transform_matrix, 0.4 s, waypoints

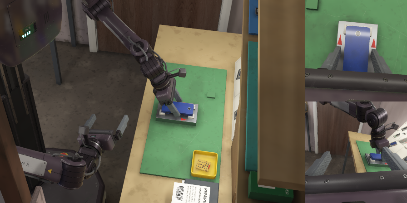R 382 26 176, -28 96 -7, 90 29 32, 110. L 478 302 53, 43 22 -87, 45 -89 0, 63. Base. Camera 1054 -736 1369, -37 56 -74, 82 58 3
right matrix: -0.324 0.903 -0.282 0.382 -0.026 0.290 0.957 0.026 0.946 0.317 -0.070 0.176; gripper: 0.110
left matrix: 0.780 0.451 0.434 0.478 0.394 -0.892 0.219 0.302 0.486 0.000 -0.874 0.053; gripper: 0.063
base: 0.000 0.000 0.000

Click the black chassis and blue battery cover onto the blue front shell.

right matrix: -0.324 0.903 -0.282 0.382 -0.027 0.289 0.957 0.026 0.946 0.317 -0.069 0.176
left matrix: 0.781 0.450 0.433 0.478 0.394 -0.893 0.218 0.301 0.484 0.000 -0.875 0.064; gripper: 0.066
